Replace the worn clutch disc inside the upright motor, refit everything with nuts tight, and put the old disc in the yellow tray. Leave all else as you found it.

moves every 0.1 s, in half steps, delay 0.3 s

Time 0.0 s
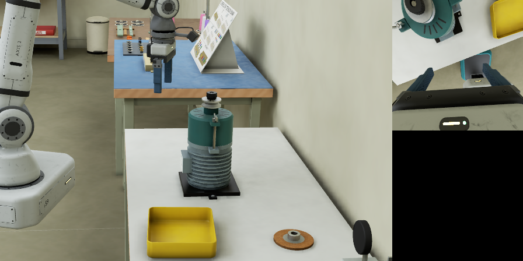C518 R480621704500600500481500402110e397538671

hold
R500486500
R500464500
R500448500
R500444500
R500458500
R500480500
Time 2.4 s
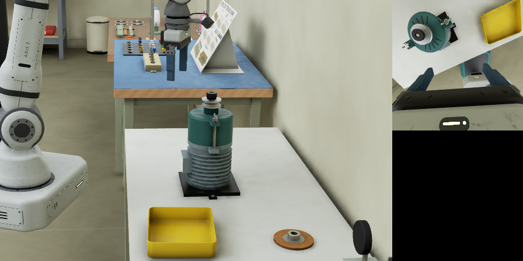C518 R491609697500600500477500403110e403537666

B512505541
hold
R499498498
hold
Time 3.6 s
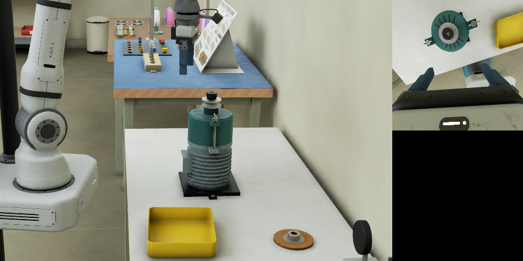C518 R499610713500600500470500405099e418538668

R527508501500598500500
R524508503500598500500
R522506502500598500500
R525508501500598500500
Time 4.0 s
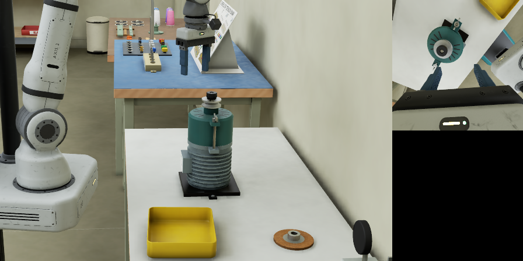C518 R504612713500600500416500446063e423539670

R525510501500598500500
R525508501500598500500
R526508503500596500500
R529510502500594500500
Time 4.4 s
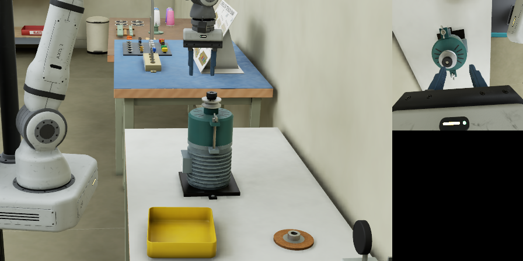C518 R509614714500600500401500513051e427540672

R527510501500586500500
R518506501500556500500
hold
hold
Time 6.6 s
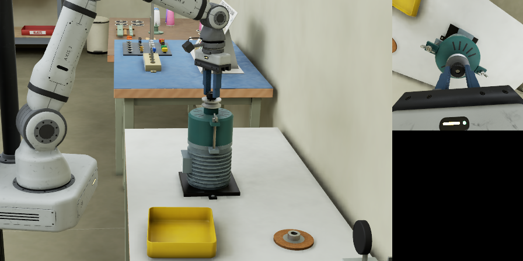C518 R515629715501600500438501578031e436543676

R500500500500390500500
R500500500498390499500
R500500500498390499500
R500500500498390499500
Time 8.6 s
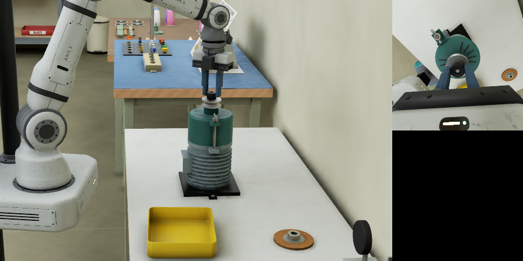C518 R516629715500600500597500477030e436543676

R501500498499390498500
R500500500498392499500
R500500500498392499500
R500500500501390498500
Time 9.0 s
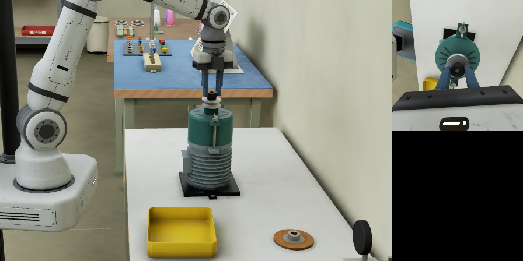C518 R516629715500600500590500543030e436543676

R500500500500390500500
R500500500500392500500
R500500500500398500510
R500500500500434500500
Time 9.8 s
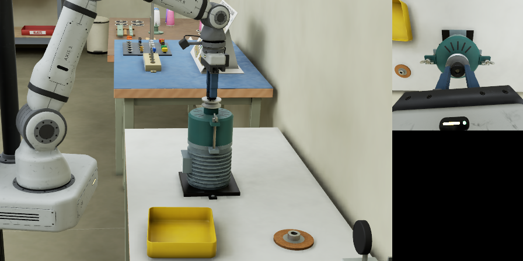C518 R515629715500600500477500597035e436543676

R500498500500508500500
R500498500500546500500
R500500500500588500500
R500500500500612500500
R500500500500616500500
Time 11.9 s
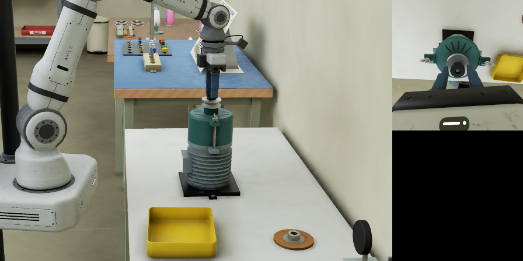C518 R515629715500600500516500401040e436543676

R498500499500616500500
R498500499500616500500
R500500500500616500500
R500500500502616499500
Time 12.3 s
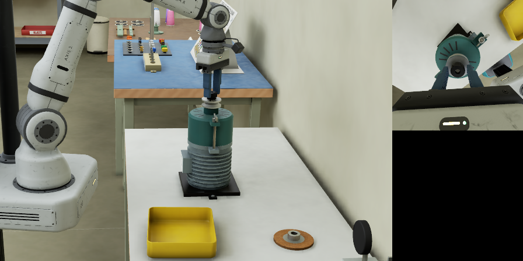C518 R515629715500600500429500429040e436543676

R500500500502616499500
R500498500500616500500
R500498500500614500500
R500500500500606500480
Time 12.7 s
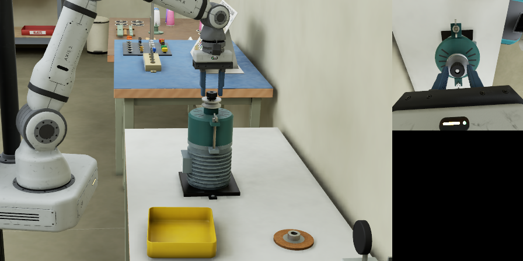C518 R515629715500600500400500494040e436543676

R500500500500570500500
R500500500500530500500
R500500500500508500500
hold
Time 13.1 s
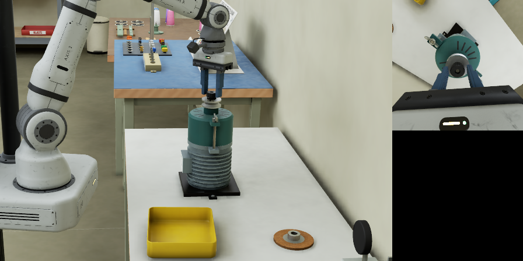C518 R515629715500600500426500567040e435543676

hold
hold
hold
R500500500500454500500
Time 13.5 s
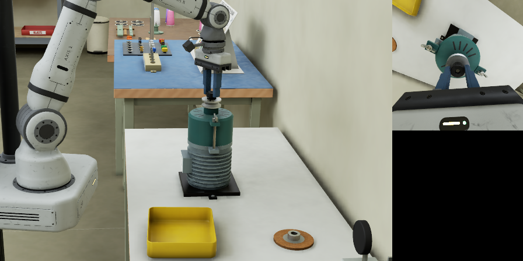C518 R516629715500600500436500577031e436543676

R500500500500406500500
R500500500500384500500
R500500500500384500500
R500500500500384500500
R500500500500384500500
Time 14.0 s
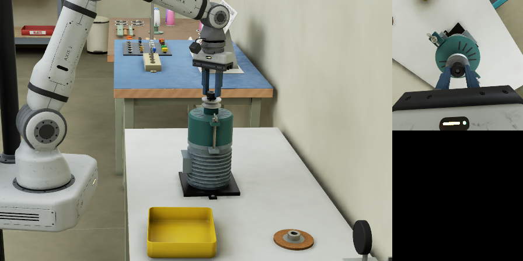C518 R516629715500600500410500544031e436543676

R500500500498384499500
R500500500498384499500
R500500500500382500500
R500500500500382500500
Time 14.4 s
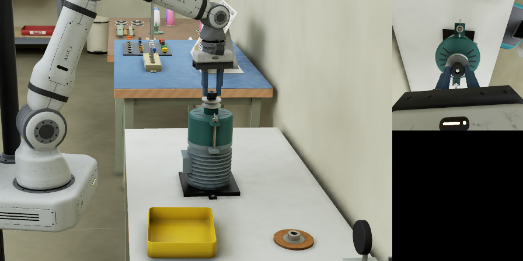C518 R516629715500600500407500464031e436543676

R498500499500384500500
R498500499500384500500
R498500499498384499500
R498500499498384499500
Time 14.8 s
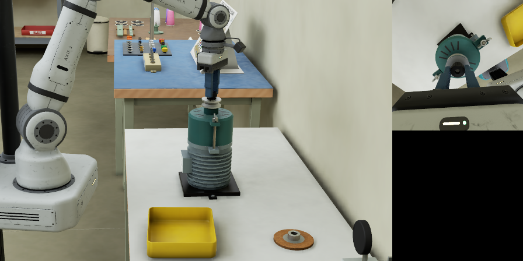C518 R516629715500600500464500407031e436543676

R498500499500384500500
R498500499498382499500
R498500499498382499500
R498500499498384499500
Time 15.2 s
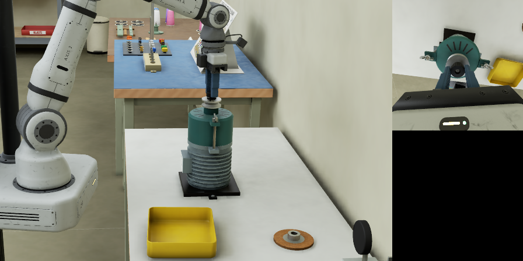C518 R516628715500600500544500410031e436543676

R500500500498384499500
R500500500498384499500
R500500500498384499500
R500500500498384499500
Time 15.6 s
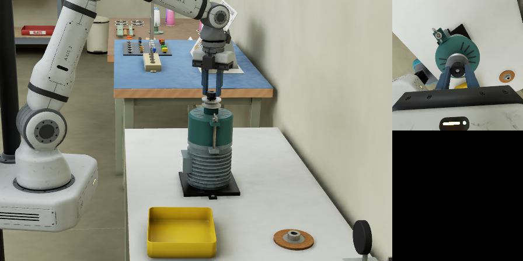C518 R516628715500600500596500473031e435543676

R500500500500382500500
R500500500500382500500
R500500500500384500500
R500500500500384500500
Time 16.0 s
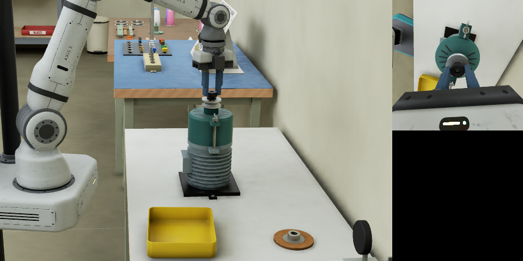C518 R516628715500600500585500553031e436543676

R500500500500384500500
R500500500500390500510
R500500500500430500500
R500500500501472498500
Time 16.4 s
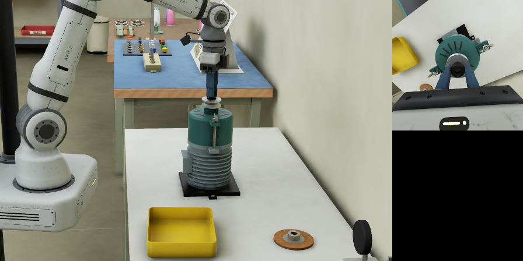C518 R516628715500600500518500598030e436543676

hold
R498498499500508500500
R500498500500546500500
R500500500500588500500
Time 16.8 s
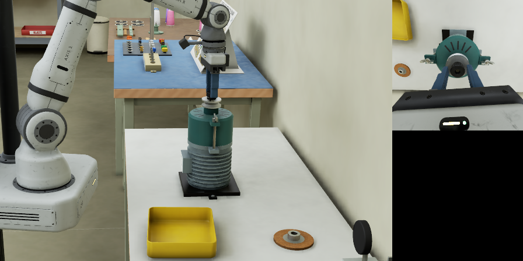C518 R515628715501600500476500597040e435543676

R500500500500612500500
R500500500500616500500
R500500500500616500500
R500500500502616501500
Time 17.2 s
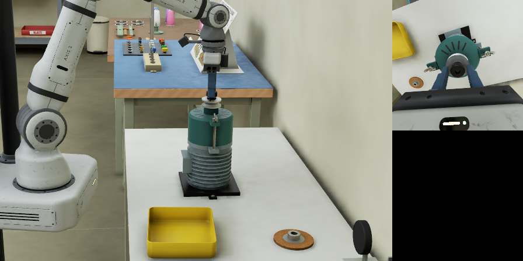C518 R515628715500600500518500598040e435543676

R500500500502618501500
R500498500500618500500
R500498500500616500500
R500500500500616500500
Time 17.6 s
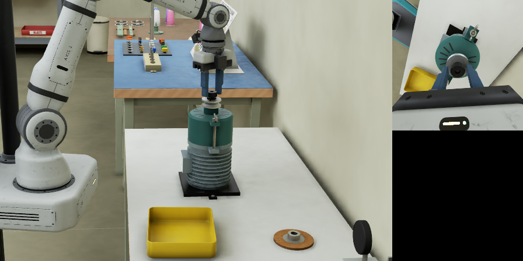C518 R516628715500600500585500553040e436543676

R501500498500616500500
R500500500500616500500
R500500500502616501500
R498500499502616501500
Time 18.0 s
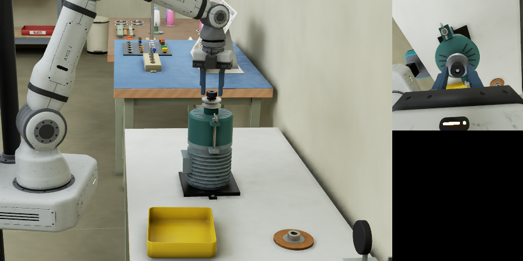C518 R516628715500600500596499473040e435543676

R500500500500618500500
R500498500500618500500
R500500500500616500500
R498500499502616501500
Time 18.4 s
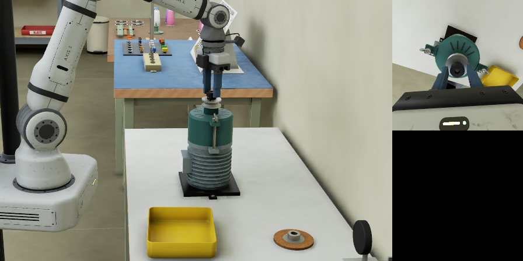C518 R515628715500600500545500411040e435543676

R500500500502616501500
R500498500500616500500
R500500500500616500500
R500500500500616500500
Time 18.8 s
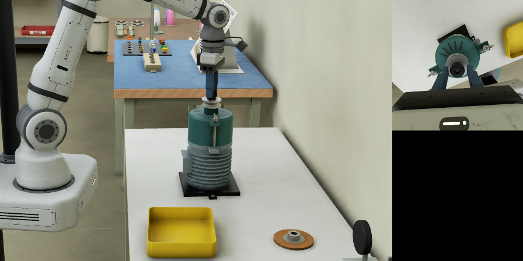C518 R515628715500600500464500407040e436543676

R500500500500618500500
R500500500500618500500
R500500500500616500500
R500498500501616498500
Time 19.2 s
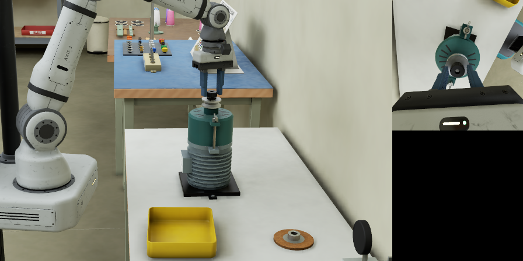C518 R516628715500600500407500464040e436543676

R500498500501614498500
R498500499502604501480
R500500500502568501500
R500500500500532500500
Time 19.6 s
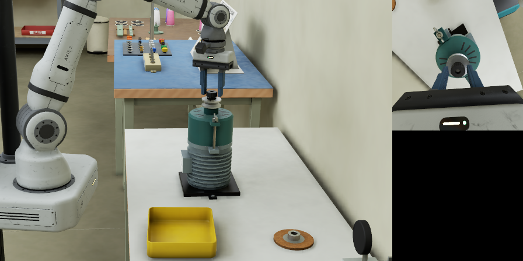C518 R516628715500600499411501545040e436543676

hold
hold
hold
hold
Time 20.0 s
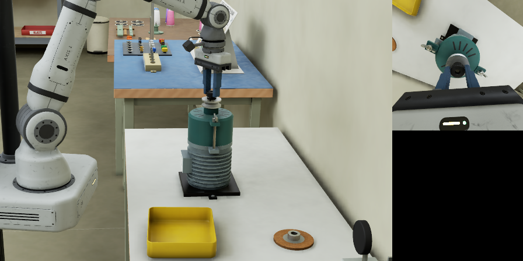C518 R515628715500600500437500577031e436543676

hold
R500498500500454500500
R500498500500408500500
R500498500498384499500
R500498500498384499500
R500498500500384500500
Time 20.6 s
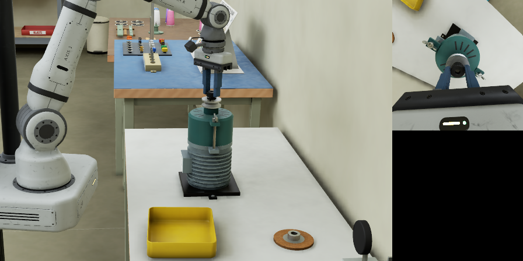C518 R515628715500600500422500562030e436543676

R500498500500384500500
R500498500500382500500
R500498500500382500500
R500498500501384498500
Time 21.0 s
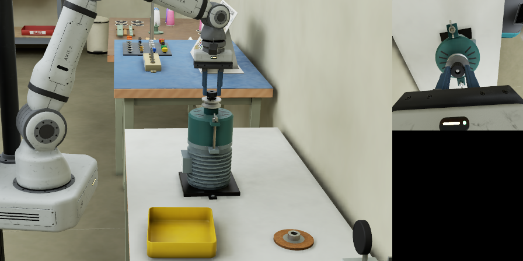C518 R516628715500600500401500485030e436543676

R498498499500384500500
R498498499500384500500
R498498499500384500500
R498498499500384500500
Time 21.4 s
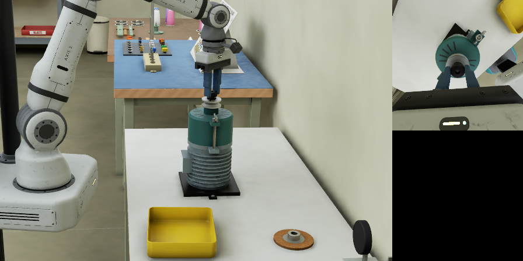C518 R516628715500600500454500411030e436543676

R498498499500382500500
R498498499498382499500
R498498499498384499500
R499498498500384500500
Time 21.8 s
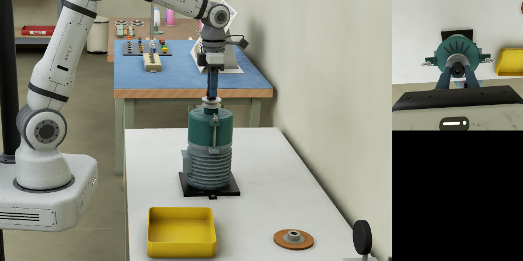C518 R516628715500600500524500403030e436543676

R499498498500384500500
R499498498499384498500
R499498498499384498500
R499498498498382499500
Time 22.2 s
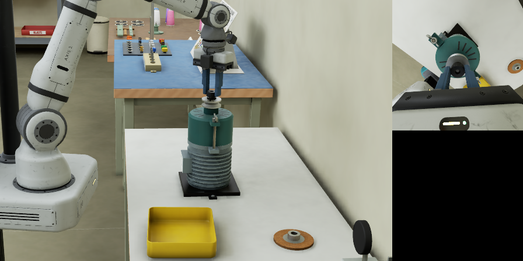C518 R516628715500600500588500453030e436543676

R499498498498382499500
R501498498500384500500
R501498498500384500500
R501498498499384498500
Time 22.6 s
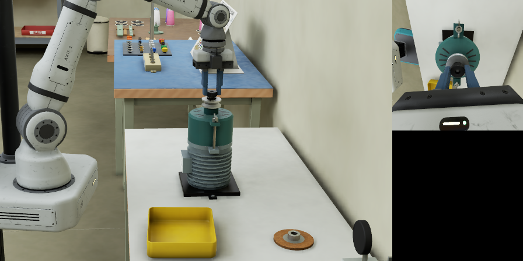C518 R515628715500600500594500534030e436543676

R501498498499384498500
R501498498500384500500
R501498498500390500510
R501500498500428500500
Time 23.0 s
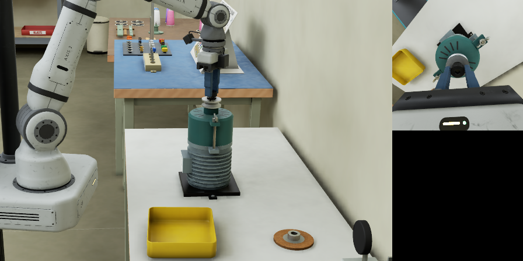C518 R515628715500600500539500592030e436543676

hold
hold
hold
hold
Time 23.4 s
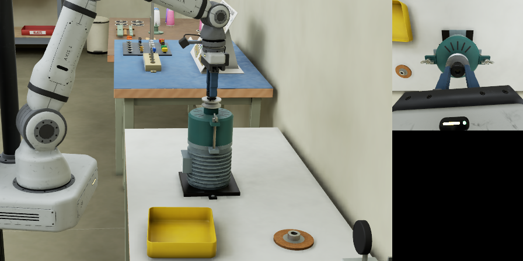C518 R515628715500600500477500597030e436543676

R499498502500506500500
R499498502500540500500
R500500500500580500500
R500500500500600500500
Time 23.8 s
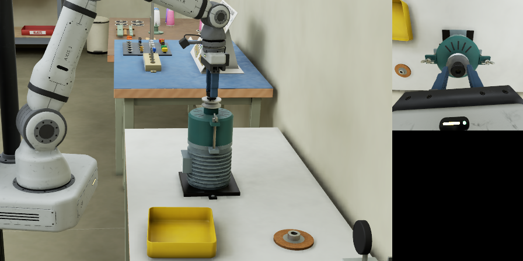C518 R516628715500600500478500597040e436543676

R500500500500604500500
R500500500500604500500
R498500499500604500500
R500500500500604500500
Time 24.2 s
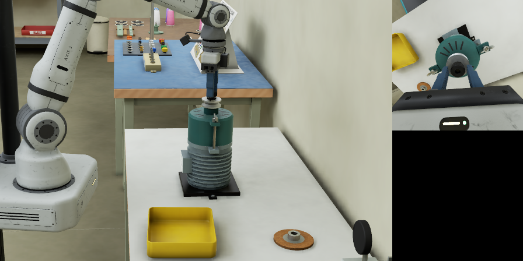C518 R516628715500600500532500595040e436543676

R500498500500604500500
R500500500500604500500
R500500500500604500500
R500500500500602500500
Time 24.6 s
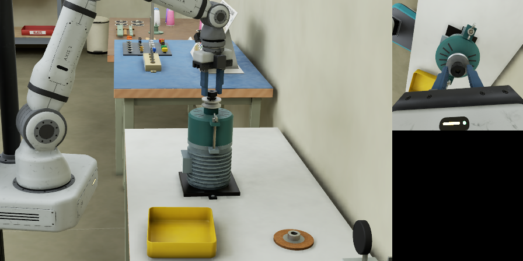C518 R516628715500600500588500548040e435543676

R500498500500592500480
R500498500500562500500
R500500500500528500500
hold
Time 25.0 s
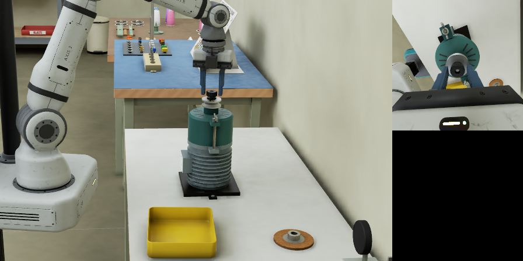C518 R516628715500600500597500477040e436543676

hold
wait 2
R500500500500458500500
R500500500500418500500
R500500500500398500500
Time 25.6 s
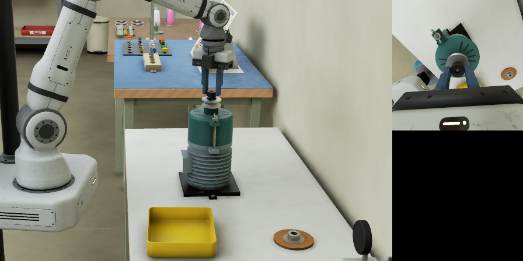C518 R516628715500600500591500458031e436543676

R500498500500396500500
R500498500500396500500
R500498500500396500500
R500498500500396500500
